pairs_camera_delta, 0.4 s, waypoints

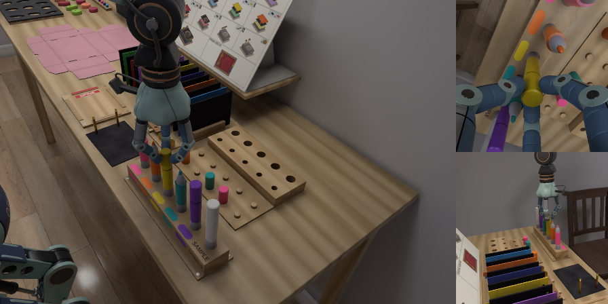R -114 3 634, -7 77 63, 80 -34 49, 17, tips 0 -16 146, 14 8 147, -15 8 146. Base. Camera 559, 6 -76 -64

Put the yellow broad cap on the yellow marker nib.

position x=+20 y=-27 z=-6 grip=+15 thumb thumb_x=+0 thumb_y=-8 thumb_z=+0 index index_x=+7 index_y=+4 index_z=+0 middle middle_x=-5 middle_y=+4 middle_z=+0
